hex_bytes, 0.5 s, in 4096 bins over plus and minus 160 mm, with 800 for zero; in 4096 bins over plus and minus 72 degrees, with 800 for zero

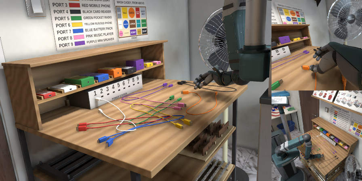R 274 290 1138, -77 53 37, 27 -26 93, 27, tips 15 26 124, 24 68 125, 7 68 125. Base. Camera 1117, -2 25 97, 100 8 0

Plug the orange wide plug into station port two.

8077B8A4083C8137DAB7E800800800800800800800800800800800800
